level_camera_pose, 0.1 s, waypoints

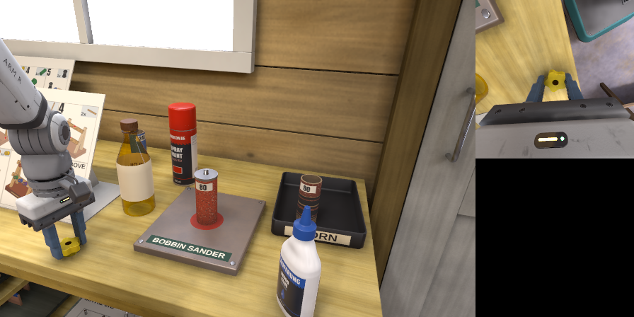R -311 398 471, 1 100 0, -50 0 -86, 38. Camera 418, 1 41 91, 100 -2 0
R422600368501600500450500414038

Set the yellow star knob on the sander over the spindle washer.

R423585368501600500463500407028
